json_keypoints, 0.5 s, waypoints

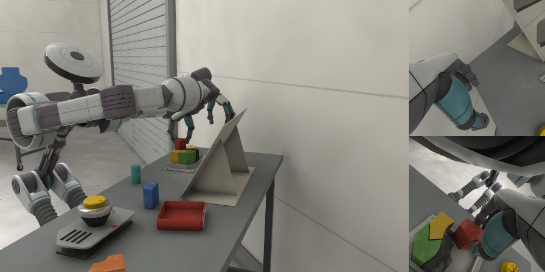R 547 251 108, 0 -2 -100, -91 -42 1, 27, tips 21 32 153, 30 82 154, 6 78 153. L 580 523 153, 0 1 -100, -100 -10 0, 67, tips 21 -14 153, 30 -102 155, 6 -101 154. Base. Camera 1497 -943 474, -55 80 -22, 82 57 0
{"right": {"points": [547.2, 252.7, 227.5, 568.4, 260.6, 107.3, 525.6, 240.6, 107.7], "thumb": [21.3, 32.4, 152.6], "index": [29.7, 81.9, 154.4], "middle": [5.5, 78.1, 153.3]}, "left": {"points": [580.1, 522.2, 272.6, 537.3, 518.7, 152.5, 623.6, 527.0, 152.7], "thumb": [21.3, -14.4, 153.1], "index": [29.7, -101.5, 154.8], "middle": [6.0, -101.3, 154.2]}, "base": [0.0, 0.0, 0.000]}

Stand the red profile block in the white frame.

{"right": {"points": [557.3, 240.6, 217.5, 572.5, 245.4, 97.4, 543.0, 231.7, 97.6], "thumb": [23.2, 45.5, 149.5], "index": [30.1, 71.5, 151.7], "middle": [5.7, 76.4, 152.5]}, "left": {"points": [581.0, 522.4, 271.9, 537.8, 518.9, 151.8, 624.6, 527.2, 152.0], "thumb": [21.3, -13.9, 153.1], "index": [29.7, -102.2, 154.8], "middle": [6.0, -100.7, 154.1]}, "base": [-0.6, -0.8, 0.000]}
